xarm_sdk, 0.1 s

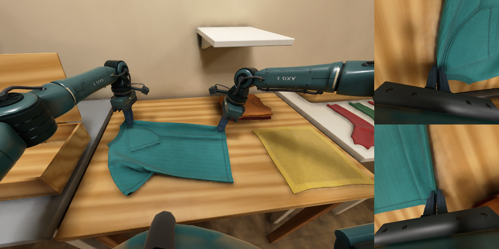R 522 -204 808, 1 26 -97, 96 -26 -6, 4. L 615 160 806, -13 1 -99, -96 26 12, 4. Base. Head -8 40. Camera 113 -12 1187, 76 -11 -64, -14 -99 0
right.set_servo_cartesian([522.4, -203.8, 807.9, -176.6, -14.6, 74.2])
right.set_gripper_position(33)
left.set_servo_cartesian([614.5, 160.4, 805.9, 172.9, -1.6, -104.8])
left.set_gripper_position(31)
base.move(0.0, 0.0, 0.0)
head.move(-7.9, 40.1)

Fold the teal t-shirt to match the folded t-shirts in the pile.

right.set_servo_cartesian([526.7, -205.6, 807.9, -178.0, -14.8, 74.6])
right.set_gripper_position(141)
left.set_servo_cartesian([619.1, 159.8, 805.9, 173.9, -1.5, -104.9])
left.set_gripper_position(147)
base.move(-0.2, 0.0, 0.0)
head.move(-7.9, 40.2)
